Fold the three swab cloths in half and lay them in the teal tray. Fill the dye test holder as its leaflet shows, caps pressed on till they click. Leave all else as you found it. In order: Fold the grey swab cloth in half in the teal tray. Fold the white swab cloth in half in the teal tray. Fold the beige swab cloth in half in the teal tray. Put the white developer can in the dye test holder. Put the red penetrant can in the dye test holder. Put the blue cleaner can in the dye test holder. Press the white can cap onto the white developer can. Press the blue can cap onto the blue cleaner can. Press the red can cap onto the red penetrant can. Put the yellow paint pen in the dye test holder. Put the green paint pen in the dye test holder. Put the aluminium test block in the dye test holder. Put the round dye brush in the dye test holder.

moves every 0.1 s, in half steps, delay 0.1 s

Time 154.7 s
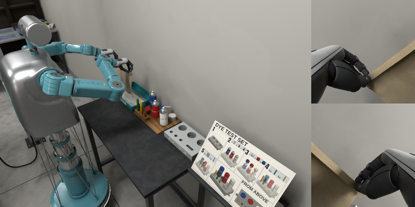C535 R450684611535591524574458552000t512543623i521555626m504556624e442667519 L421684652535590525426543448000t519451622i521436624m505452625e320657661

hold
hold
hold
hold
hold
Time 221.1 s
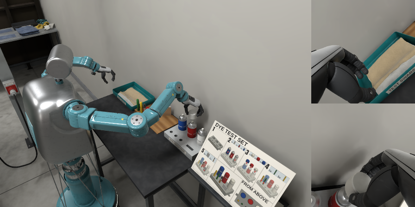C535 R551708514501599513600500491040t515518624i521573625m504574625e475679459 L411712630512599507415514449033t515477624i521429625m504429625e321681649

R533502452500492500500
R531510456e498494491
R527518463500498500500
R521526472
R515534481
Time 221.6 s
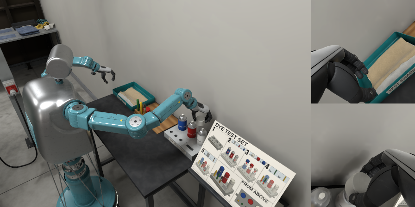C535 R559711502500599514600500496040t515518624i521573625m504574625e475679457 L411712630512599507415514449033t515477624i521429625m504429625e321681649

R509536488
R503534495
R502522498500498498500
R500508500
R500500500500500500500
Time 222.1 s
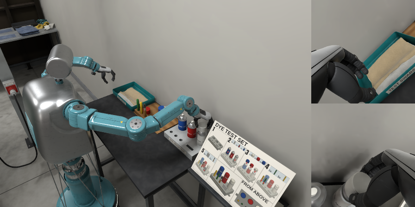C535 R561718500501599514600500497041t515518624i521574625m504574625e474681456 L411712630512599507415514449033t515477624i521429625m504429625e321681649

hold
hold
R502506502496500499500
R503512503495500497500
R504514501
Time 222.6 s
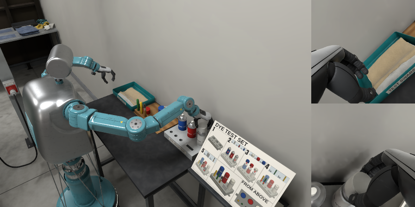C535 R561719500501599512600499497042t515517624i521574625m504575626e475682456 L411712630512599507415514449033t515477624i521429625m504429625e321681649

R500514500
R500514500
R500512500
R500508500
R500508500
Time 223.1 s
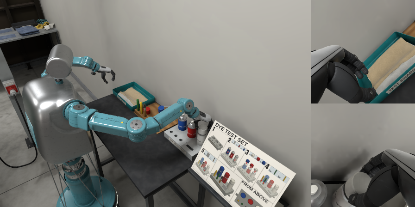C535 R561723500502599511600498497043t515517624i521574625m504575626e474683456 L411712630512599507415514449033t515477624i521429625m504429625e321681649

R500508500
R500508500
R500510500
R500512500
R500514500
R500516500
hold
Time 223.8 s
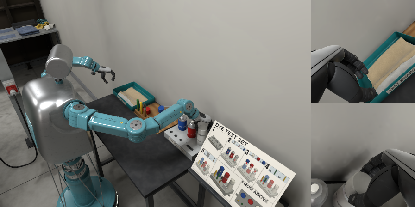C535 R561723500502599512600498497043t515517624i521574625m504575625e474683456 L410712630512599507415514449033t515477624i521429625m504429625e321681649

Rt501533491
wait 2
R500510500
R500504500
R500500500
R500496500
